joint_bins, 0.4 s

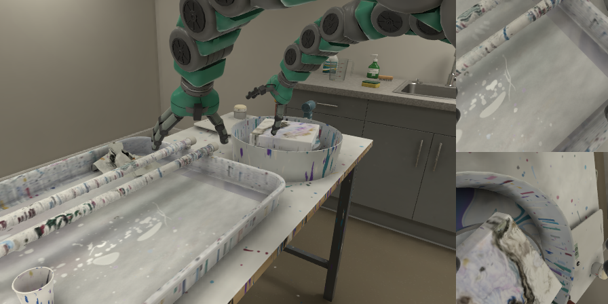R joints 26 7 -20 21 44 12 -9, 764 -323 187, 59 -19 -79, 75 -24 62, 126, tips 0 -75 145, 12 74 147, -12 74 147. L joints -17 7 12 20 -9 18 56, 695 101 230, 39 -29 -87, -64 -77 -3, 126, tips 0 75 146, 12 -74 147, -12 -74 147. Camera 219 623 489, 54 -75 -38, -81 -59 2

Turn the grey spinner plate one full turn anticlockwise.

119 131 130 132 130 122 124 255 128 128 128 128 128 128 128 128 128 128 128 128 128 128 128 128 255 128 128 128 128 128 128 128 128 128
